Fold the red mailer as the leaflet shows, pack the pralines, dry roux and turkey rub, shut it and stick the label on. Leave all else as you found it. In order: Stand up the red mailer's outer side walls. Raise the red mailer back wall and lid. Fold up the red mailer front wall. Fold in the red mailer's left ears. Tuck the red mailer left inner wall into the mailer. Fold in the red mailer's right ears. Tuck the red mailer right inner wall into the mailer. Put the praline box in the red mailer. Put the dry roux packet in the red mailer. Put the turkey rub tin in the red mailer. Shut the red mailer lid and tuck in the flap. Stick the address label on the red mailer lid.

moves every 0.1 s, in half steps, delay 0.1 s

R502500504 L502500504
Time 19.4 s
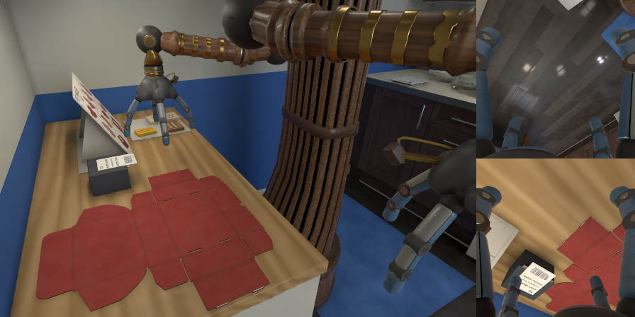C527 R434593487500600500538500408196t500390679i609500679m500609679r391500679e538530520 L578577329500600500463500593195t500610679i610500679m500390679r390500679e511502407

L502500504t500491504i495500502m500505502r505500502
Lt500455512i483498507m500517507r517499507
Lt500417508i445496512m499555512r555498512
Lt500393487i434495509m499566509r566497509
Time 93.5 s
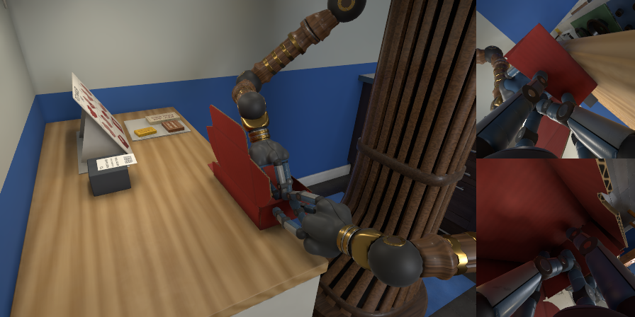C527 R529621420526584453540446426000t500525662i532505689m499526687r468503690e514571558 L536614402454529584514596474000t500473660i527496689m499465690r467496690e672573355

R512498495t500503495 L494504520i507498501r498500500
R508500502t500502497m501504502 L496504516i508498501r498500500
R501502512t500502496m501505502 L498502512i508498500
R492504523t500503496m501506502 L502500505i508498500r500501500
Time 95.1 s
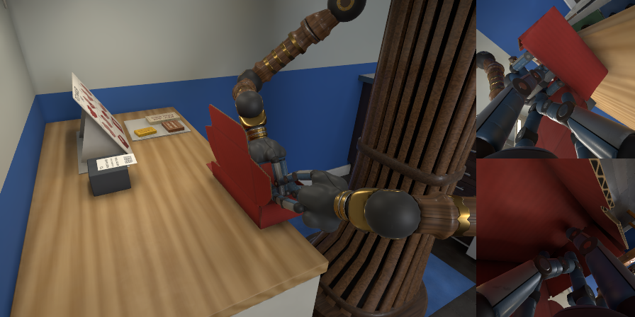C527 R528622424526584453540446426000t500527659i532505689m499537691r468503690e514570562 L535605405457543579521590462000t500472660i532494689m499465690r468497690e670560345

R503502499m500496499 L497528510498502499500
Rt500501499m500495499 L498532508
Rm500497499 L501532503r500502500
Rm500496499 L503534504i500505501r499505500
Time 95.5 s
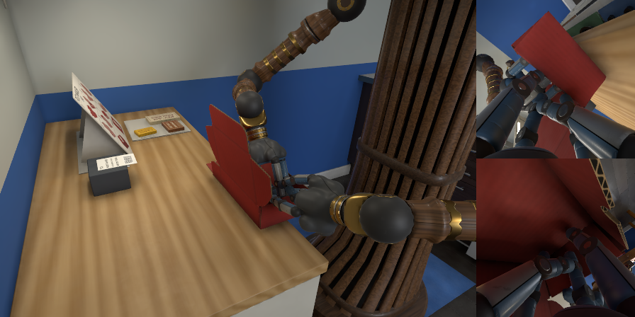C527 R528622423526584453540446426000t500527659i532505689m499535690r468503690e514570562 L534609406458544580520590461000t500472660i532490689m499465690r469491689e668562346

R502502501 L502534505498500499500i500506501r499511501
Rm500496499 L501528507i500514501r499516501e479504498
Rm500495498 Li501518502r499520502
Li501521502r499523502
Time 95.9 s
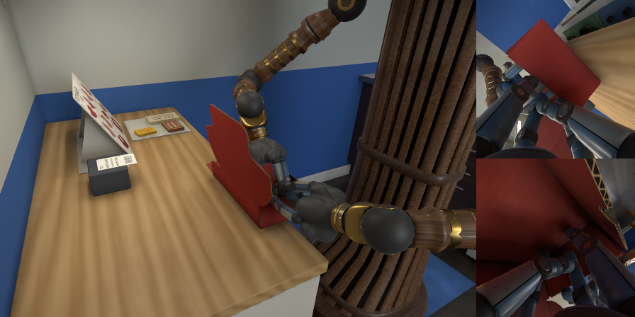C527 R528622423526584453540446426000t500527659i532505689m499534690r468503690e515571561 L535611405457542580519591463000t500472660i531480688m499465690r469481688e669564348

Rt500500499m500497499 Li501523502r499525502
Rt500500499m500502501 Li503524502r498527501
Rm500504501 Li503526502r497528501
R500500500t500501499m500502501 L502522505i503527501r498529501
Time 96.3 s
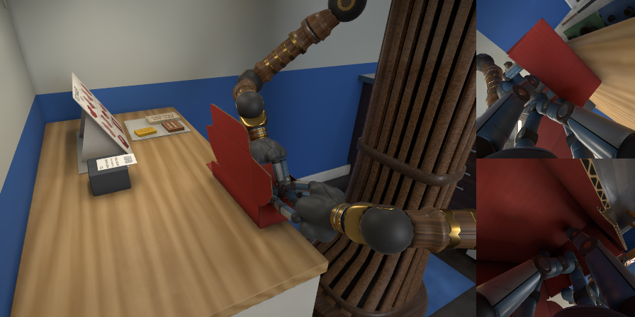C527 R528622423526584453540446426000t500527659i532505689m499534690r468503690e514571561 L534611406457541580519591463000t500472660i531481689m499465690r469482688e669564348

R500500500t500501500m500499500 Li503528501r498530501
Rt500501499 Li503529501r499532501
Rt500501499 Li502530501r498533500
Rm500498500 Li502531500r498534500
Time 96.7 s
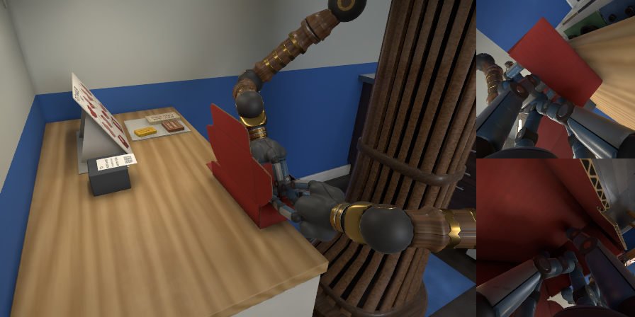C527 R528622423526584453540446426000t500527659i532505689m499534690r468503690e514571561 L534611406457541580518591463000t500472660i532484688m499465690r468484688e669565348

Li502532500r498535500
Li502533500r499536500
Rt500501499m500497499 Li500534499r498537499
R495496509 L501526503i500535499r498539499
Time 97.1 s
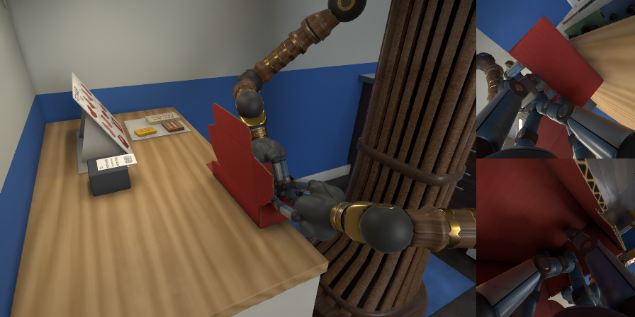C527 R528622423526584453540446426000t500526659i532505689m499534690r468503690e514571561 L534610406457541580518591464000t500472660i532486688m499465690r469486689e669565348

R488490523t500500499 L501522503i499536499r498540498
R483476536m500499499e489480526 L504508502i499537499r497541498
R479456543500502500500m500501500e485472533 L504492502i499534499r497537498
R477438549t500501499 L504474500i500532498r497536497
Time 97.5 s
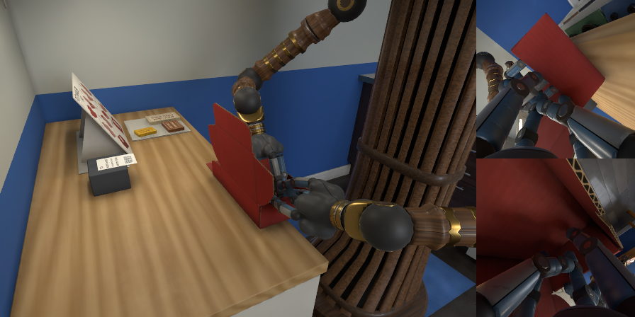C527 R525619428526584452540446426000t500526659i532505689m499534690r468503690e514569566 L534609406457541581518591464000t500472660i531493689m499465690r468493689e669564347

R476426553t500501500m500503501 L505460496i502526498r498529497e487464473
R479436561m500501500 L503462504486500493500i503516499r499523497
R485458571498500499500t500501499 L495478522472500485500i502503500r500510498
R492474584496500498500t500501499 L487490541461500479500i499479502r500497501
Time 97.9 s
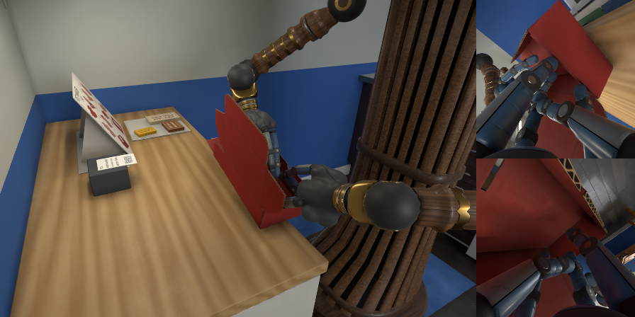C527 R520604439525584452539446426000t500527659i532505689m499537690r468503690e512562577 L534601406458546578521589459000t500472660i533524688m499465690r467528687e669556342

R501484598497498496500 L484494552458500478500i499474502r500489502e379376434
R512492601497498496500t500501500m500495499 L483496559458500478500t500500501i499478501r500479503e357374450
R519496601496500498500t500502500m500497500 L483498559458500478500i500489500r501479502
R526502597496500495500 L479508557458500478500t500498498r501484501
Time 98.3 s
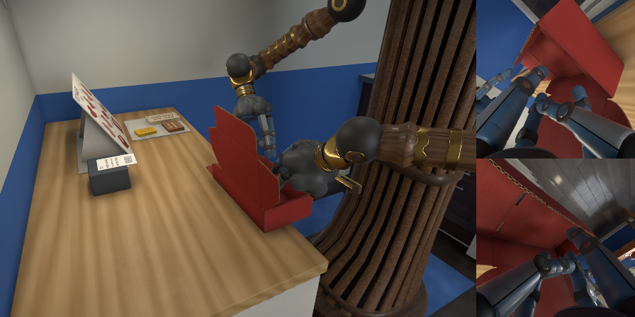C527 R520600459526582449538443427000t500527658i532505689m499536690r468503690e522561596 L531600415469574560534568435000t500473661i532500690m499465690r467517689e647531328

R529512590496498495500m500499500e566492573 L475522557458498478500t500497498i500498500r501488500e334464528
R532524580496498495500m500497500e566492564 L474546554458498480500e345504549
R534536572496498495500 L477574549462498482500r500496500e352514562
R539548568497498496500m500496499 L485584537468498483500t500501501m501502500e374514563
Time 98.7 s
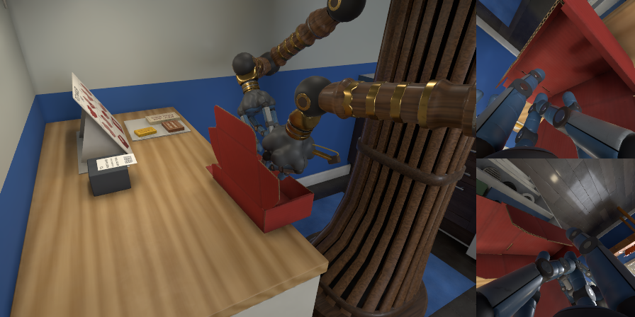C527 R526601478528579446537439430000t500528659i532505689m499537691r468503690e541560615 L526605427482592534543538418000t500471660i532495690m499464690r468498689e613520332

R544556566497500496500m500499500e558476553 L492576523475500487500t500499499r500499500e408516555
R537544549496500498500m500499500e527460544 L497560510484500492500e444516538
R519520524m500497499e496474516 L501542503
R505506503m500494498 L505526498
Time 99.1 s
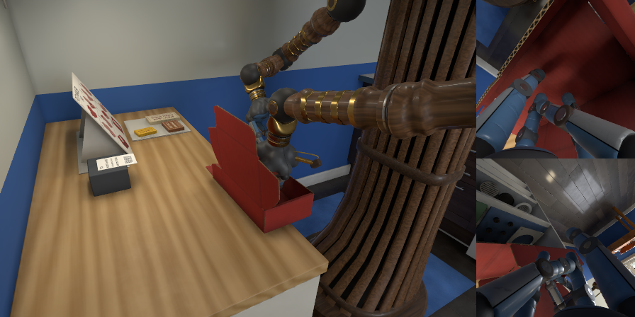C527 R534611492530577443536436432000t500528659i532505689m499540691r468503690e556556628 L523621432492598516546518413000t500472660i532495690m499463690r468497690e593523343

L506526497
hold
Rm500499500 Lr500502500
Li500502500m500503499
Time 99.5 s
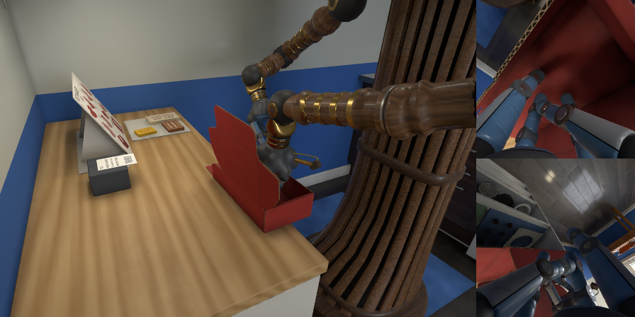C527 R534612492530577443536436432000t500528659i532505689m499536690r468503690e556555628 L523622432491598515546518413000t500472660i532493690m499463690r468495689e593523344

Rm500499500 Lr499503500
Li500503500
Rt500501499 Lm500502500
Lr500503500
Lm500502500r501504500
Lm500503499
Li499503500m500504499
R500508496 Lm500503499
R497536485500496500500 Li499503500m500502500
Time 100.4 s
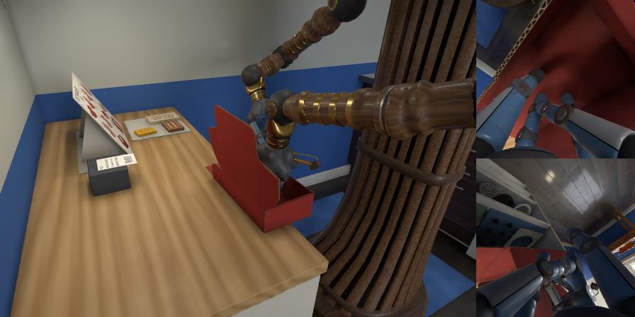C527 R534612492530577443536436432000t500528659i532505689m499537690r468503690e556555628 L523622432492598516546518413000t500472660i532494690m499464690r469496689e593523344

R486556479 Lr501504501
R456544488500496500500m500497500 Lm500502500
R434522497t500502499 Li499504500m500504499r500504500
R428508482m500496500 Lr497505501
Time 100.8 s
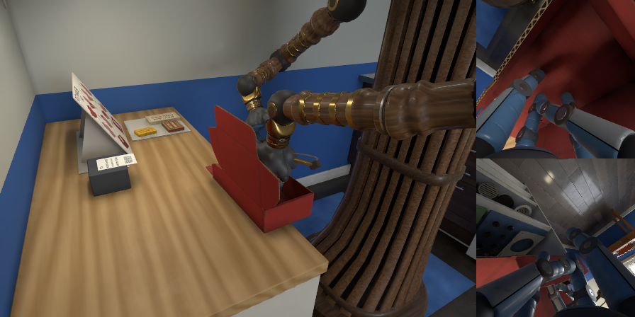C527 R529620489532577444537436433000t500528659i532505689m499538691r468503690e552558624 L523622432492598516546518413000t500472660i532494690m499462691r470496690e593523344

R431502459t500501499 Lr498505501
R434502445t500498501m500498500 Lm500502499
R440502439 Lr497504500
R451500434t500498501 Lr496504501
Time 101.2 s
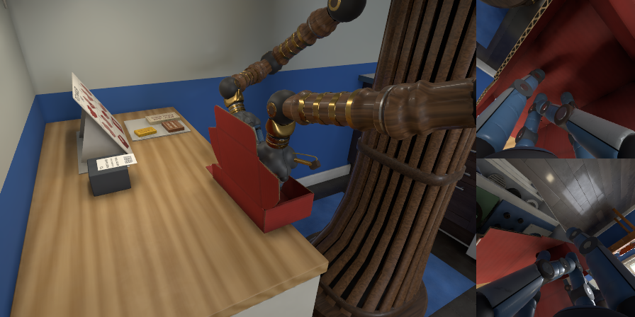C527 R514621482533577445538436433000t500527660i532505689m500540692r470503689e539560614 L523622432492598516546518413000t500472660i532495690m499464690r470496690e593523344

R465500429m498497499 Li499503499m500499501r496504500
R494500427t500501499
R519500426m499496498 Lm500501500r504504498
R539500430t500501498m499495498e472512449 Li498503499m500505499r495504500
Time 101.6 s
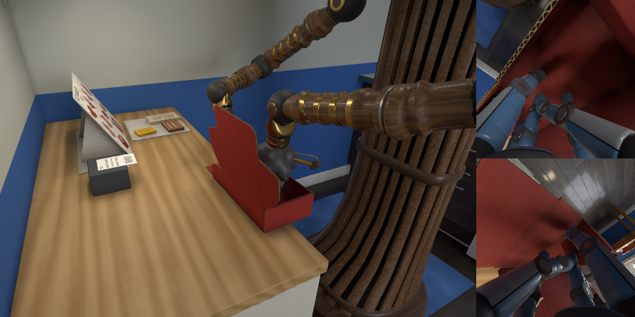C527 R506621467533577445538436433000t500525662i532505689m499538691r468503690e528563601 L523622432492598516546518413000t500471660i532495689m499461691r470496690e593523344

R547500441m499496498e478510457 Lm500506499r494504500
R538500461m500498498 Lm500504499r492504500
R524502481500502500500t500501498i501502500 Li497503500m500504499r492504500
Ri503503501 Li494504499m501504499r491505499
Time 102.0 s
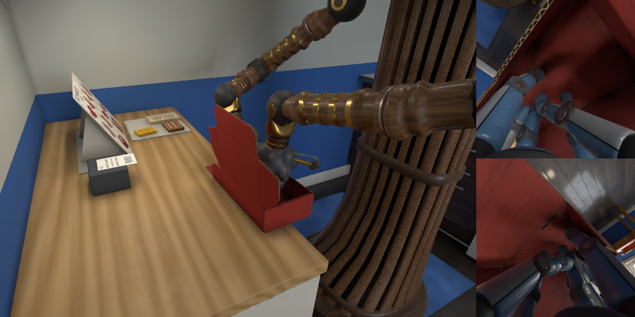C527 R513621455532577445538436433000t500524661i530503689m499535691r468503690e524565594 L523622432492598516546518413000t500472660i533495689m498464690r472496689e593523344

R508502497t500501499m499501499 Li497503500m501503500r494505499
Rt500502499i504503501m499498499 Li496503500m501502500r489505502
Ri504502500m498499500 Lm501503499r495505502
Ri505502501 Li499503500r496505502
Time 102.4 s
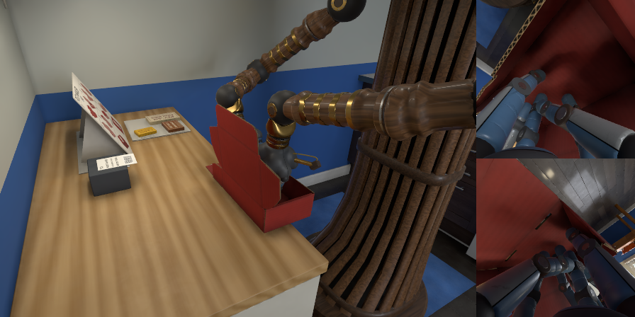C527 R515621454532577444537436433000t500526659i531505690m500532688r468503690e524565593 L523622432492598516546518413000t500472660i531495689m498463691r467496687e593523344

R496502507t500501500i504501501m498499500 Lt500499499i500503500r497505502
R468500535i504501501m497497500 Li500503500m501501500
R439498565i502500500
R425498578t500501499m500497500 Li501503501m500501500r492506502
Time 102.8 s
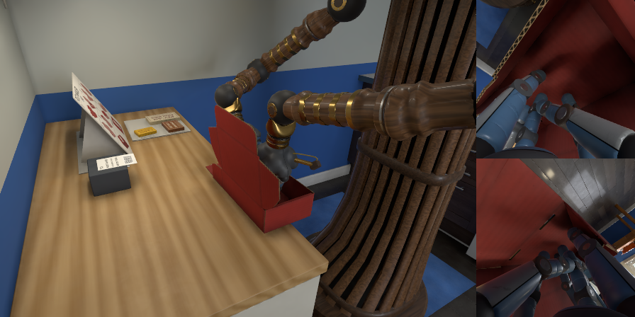C527 R512621457532577445537436433000t500527659i534507690m499533689r468503690e525564595 L523622432492598516546518413000t500472660i530495689m499464690r467496688e593523344

R425498578t500501499i499499500m500499500e497474528 Li502503501r493506502
R425498574m500499500e492472520
R422500563i497499499m500499500e486476506
R412504542m500499500e468480483 Li504503500r497505502
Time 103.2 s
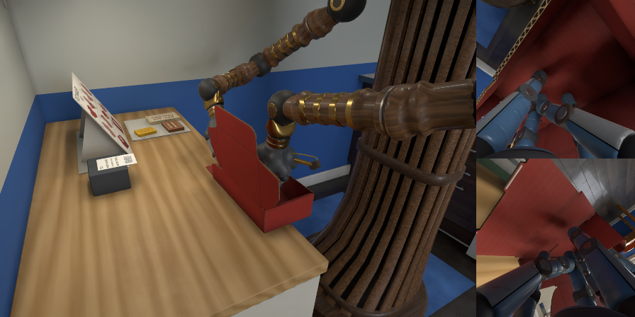C527 R495620474532577444537436433000t500527660i534506690m499534690r468503690e527559604 L523622432491598516546518413000t500472660i529495690m499463690r468496688e593523344

R403508517m500499500e450484458 Lr494505503
R404510481m500499500e434486431 Lt500499499i505503500r495505502
R414510452e428484417 Li506503500r495505502
R443508441 Li506503500m500503499
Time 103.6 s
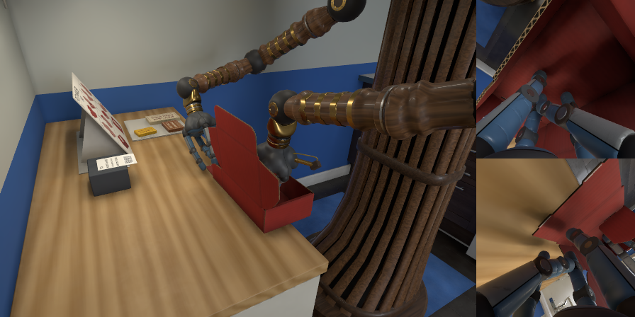C527 R474621478532576444537435433000t500527660i531506689m499536690r468503690e519556598 L523622432490598515546518413000t500472660i529495689m499463690r470497689e593523344

R477504440m500497499 Li507503500r494505501
R517500439t500502499 Lm500502499r496505501
R548498448e492506476 Li507502499r495505501
R570494483m500499500e512508511 Lm500506499r493505501
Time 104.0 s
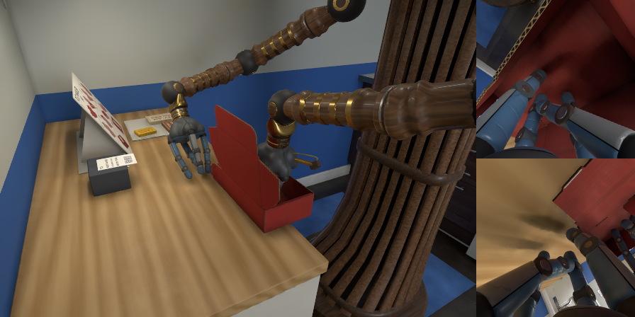C527 R468621465533576445537436433000t500527660i531506689m499535690r468503690e511555586 L523622432491598515546518413000t500471660i531495689m499464690r470497689e593523344

R584490517e529510540 Li509502501m500507499
R589490533e537512549 Lt500499499i512502502r491505502
R588492535m500498500e539510546 Li502502501m500502500r491505502
R584496524e534510534 Li502502502r490505502
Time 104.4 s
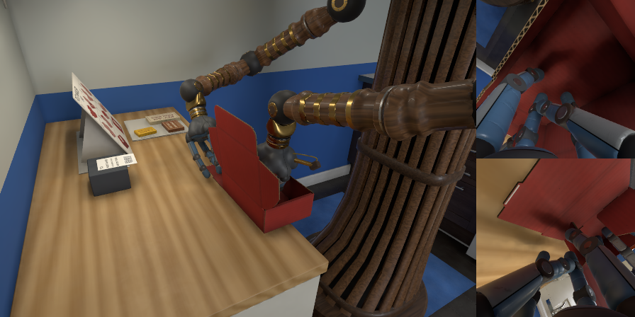C527 R484619466531577444537436433000t500528660i530505689m499536690r468503690e518557595 L522622432490598515546518413000t500472660i534495688m499465690r471497689e593523343

R579500508t500500499m501497499e523512517 Lt500499499i501502502
R568504475m501495499e502514488 Lr490505502
R552504444t500501499e480514460 Li506502502
R537506429501502498500m500496499e471516444 Lt500500499i505502502r492505502
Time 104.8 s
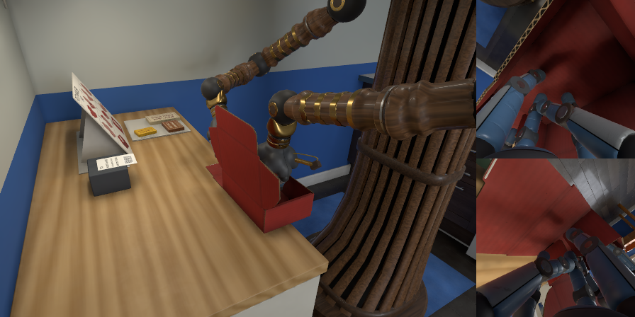C527 R501619468531577444537436433000t500527660i531505689m499534690r468503690e526560602 L523622432491598515546518413000t500472660i531495688m499463690r469497689e593523344

R525510427500506500500i500501500e474518443
R518508435500512500500t500501499m500496499 Li504502501
R514504448500516500500m500499500 Li503502501r491505502
R509502471499512502500r499501500 Li504502501r490505502
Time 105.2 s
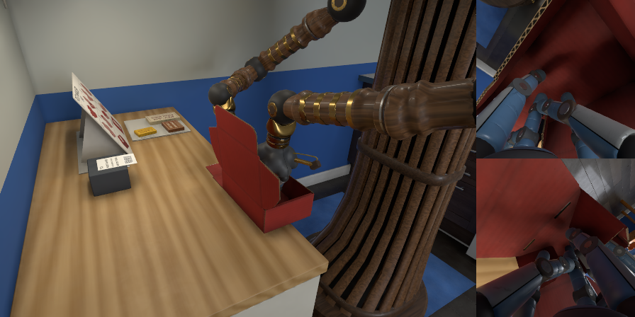C527 R507620454530577443535436431000t500527660i531505689m499534690r469503690e522563592 L523622432491598515546518413000t500473660i531495689m499464690r469497689e593523344

Li503502501
Rr498502500 Li504502501
Ri501500501 Lr490505502
hold
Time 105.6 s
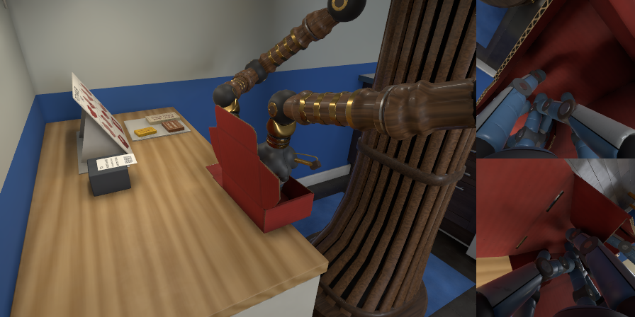C527 R508620449525577441530436429000t500527660i531505689m499536690r469503689e522565591 L523622432491598515546518413000t500473660i531495689m499464690r469497689e593523344

Ri501500500 Lr489505502
Ri502500500 Li505501502
Ri501500500
R503502508499502497500
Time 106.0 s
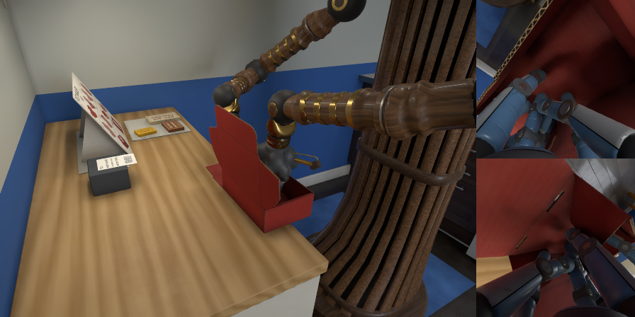C527 R508620449525577441530436429000t500527660i531505689m499536690r469504689e522565591 L523622432491598515546518413000t500473660i530495689m499464690r469497689e593523344

R504504548497508494500 Li511501502r490505503
R506506587497516489500 Li509502502r490505503
R506506605496518486500r499500501e571500580 Li508502501r488505503
R508506606496518486500r500499500e573494577
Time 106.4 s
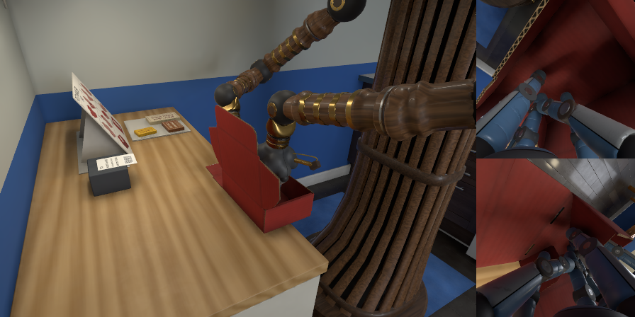C527 R508620459525575438523434429000t500527660i532505689m499536690r468504689e531566600 L523622432491598516546518413000t500473660i530495690m499464690r471496689e593523343

R507506607496518486500r501499500e575490571 Lr487505502
R505506607497518485500 Li509502502r485505502
R502506607497516485500
R502506607496516486500e555460558 Li510502502m500503499r486505502
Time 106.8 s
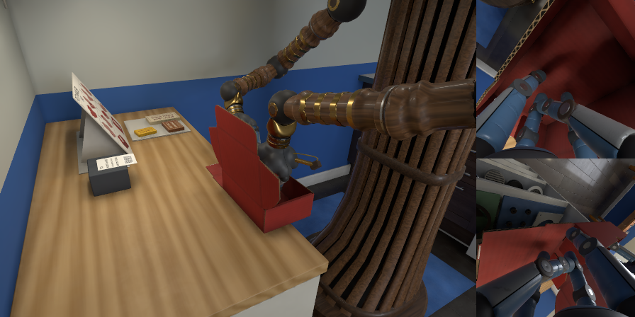C527 R509621482523570432505429429000t500527660i532505690m499536690r468504690e551564618 L523622432491598516546518413000t500473660i530495689m499464690r470496690e593523344

R505506602496516486500e528426567
R511508590495518484500e512414563 Lt500498499i511502502
R520518565492526480500e517436545 L504524497r485505502
R525528543490534477500e529462531 Lr484506502
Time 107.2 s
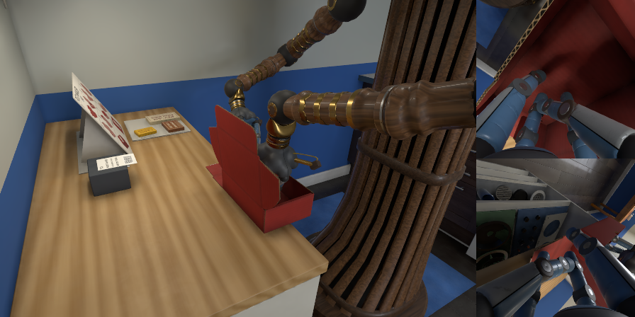C527 R510622504520565427488427433000t500527660i532505690m499536690r468504690e563551634 L523622432492598516546518413000t500473660i530495689m499465690r470496690e593523344

R532534530485538472500e524468524 Lt500499499m500502500
R531538528485538472500e508462520 Li510501502r483505502
R519546519490532477500e494480508 Lm500502500
R504552505491524482500e484508492 Lm500504499r482505502
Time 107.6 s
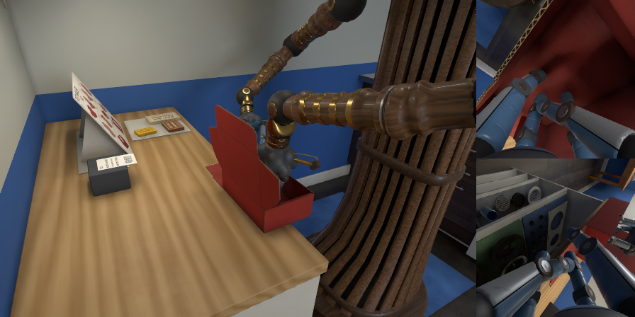C527 R516628511510554417457427447000t500527660i532505690m499536690r468504690e570541641 L523622432492598516546518413000t500472660i530495689m499464690r470496690e593523344

R483550482496514491500e464532474 Li509501502r482505501
R465542463499504497500e444538464 Lr481505501
R462522455 Li508501502
R468500458 Li508501502m500502500r481505501
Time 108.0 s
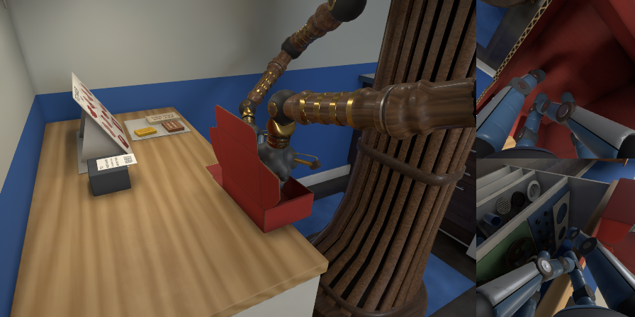C527 R512638508505550413445429456000t500527660i532505690m499536690r468504690e566546637 L523622432491598515546518413000t500472660i531495689m499465690r468496689e593523344

R485474472 Lr485505502
R499454488501498503500 Lt500500499
R501448494500490509500e468466506 Lm500504499r488505503
R500454491498480517500e464474499 Li509501503r489504503
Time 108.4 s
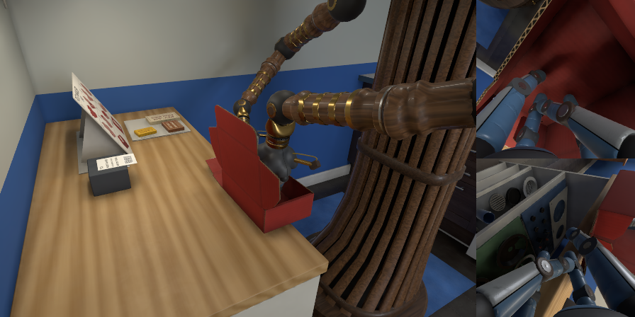C527 R508633502505550414445429456000t500527660i532505690m499535690r468504690e559545636 L523622432492598516546518413000t500473660i530495689m499463691r464497687e592523344

R497462485498476521500e464488490 Lt500498499r490504504
R494466481498474521500 Li512501503
R494474477496472520500 Li513501502r490504503
R492480476496470520500 Lt500500499i513501502r489504503
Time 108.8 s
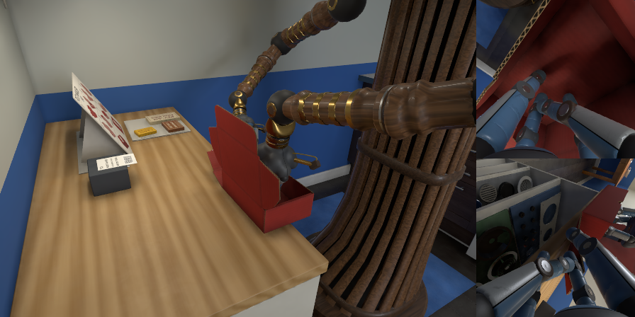C527 R507624500513550415464422449000t500527660i532505690m499535690r468504690e553540636 L523622432492598515546518413000t500473661i530495690m499465690r466497689e593523344

R490486472496470520500 Li514501502r485504503
R489488469496472520500 Lt500496497r485504503
R489488465497472519500e437506460 Lt500495495r487504503
R491488461497472519500e432502457 Lt500498498
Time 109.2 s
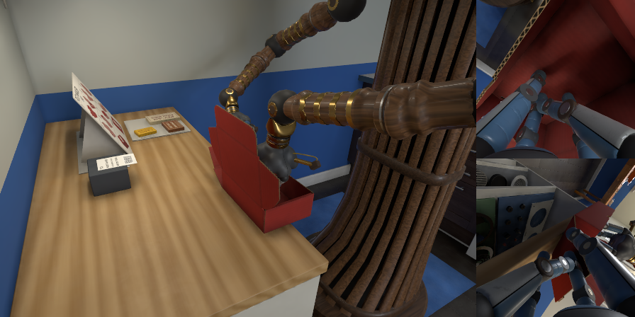C527 R505620494524551417489417446000t500527660i532505690m499535690r468504690e546543631 L522622432491598515546518413000t500473660i530495690m499464690r467497689e593523344

R492486455497472519500m500498499 Lt500500499i515501502m500502499r490503502
R495482450495472518500 Lt500503502r488503502
R497480442495474518500t500500499m500498499 Lt500503503i516502502
R499482441496478516500m500497499e436500446 Lt500503503
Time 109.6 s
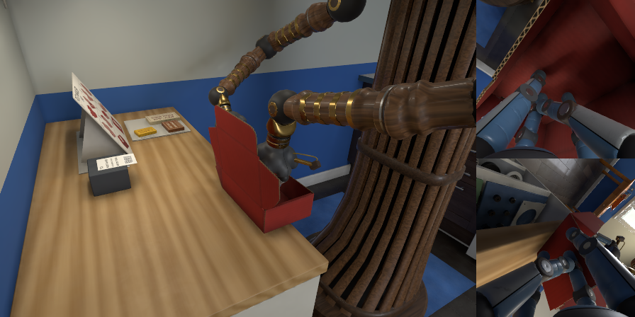C527 R504617485534552422512415449000t500527660i532505690m499533689r468504690e534543623 L522622432490598515546518413000t500473660i530494690m499465690r468497689e593523344

R502488462497488510500m499500500 Lm500501500
Rt500501499 Lt500496496i516502502m500502500
Lt500495496i517502502
Lt500498498i517502501
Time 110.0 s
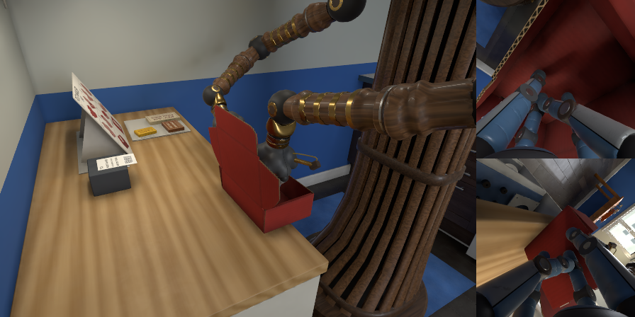C527 R503614477539553425524415453000t500526660i532505690m499532689r468504690e527543617 L522622432491598515546518413000t500475662i531495690m499466690r468497689e593523344

R497502494499500497500 Lt500499500
R472504481489498490500 L505526498503500499500t500499499i518502501r489502502
R450504467480498483500 L508526497504498500500t500499499i517502501
R445506462475498478500e483574421 L508526497506498501500t500496497i522502502r490502503
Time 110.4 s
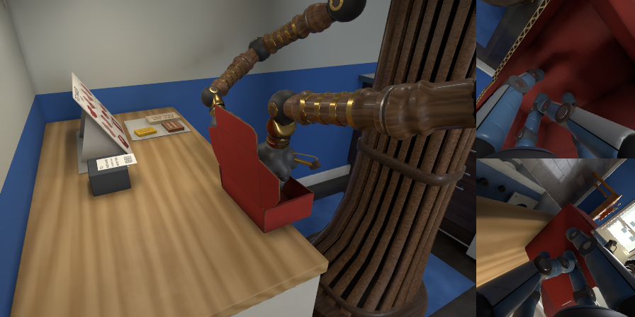C527 R501614476541549423522413456000t500526660i532505690m499533689r468504690e527547614 L522622432490598515546518413000t500474662i534495688m499465690r468497689e593523343

R446504460474500477500e477564415 L507524499506498501500t500499499i513502502
R446500460475502478500 L509524500505500498500t500498499i511502503
R455494461477502479500 L509524500505500498500t500497497i510502503r487503503
R477486466478504482500 L509524500507500499500t500497498i509502503
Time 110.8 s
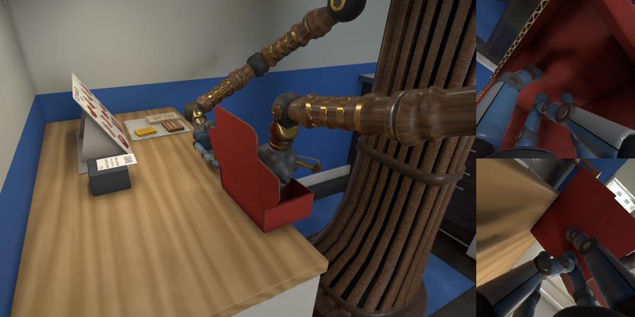C527 R488613467548527416506404473000t500526660i532505690m499533689r468504690e524561599 L522622431487597519546522414000t500473662i536494688m499465690r469496689e597525342

R502480470481504485500e514548453 L507524499507498499500t500497497
R518474471481504488500t500501499m500499501e525550461 L506526501507498499500i509502503r486504503
R523474469485506490500 L506526501506500501500i509502503r485504502
R522478471493508492500m500496500 L506526501504500500500i509502503
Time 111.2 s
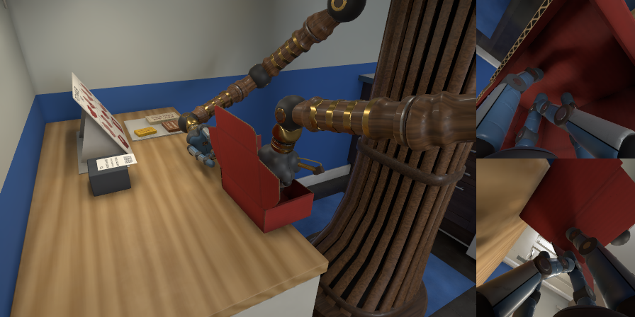C527 R487608460548508413494401488000t500526660i532505690m499534690r468504690e528571590 L523622431486596523547527416000t500472661i535495688m499465690r469496690e600526340

R521486473504508493500m500497499 Lt500498498i517502504r486504502
R521494473514504496500t500501499m500501500 L502524501501498498500t500498499i515502504
R521498468519502503500m500502500 Li513502503r488505502
R519504467519500515500m500499499e460462504 L504526502t500497497i511502502r486505502
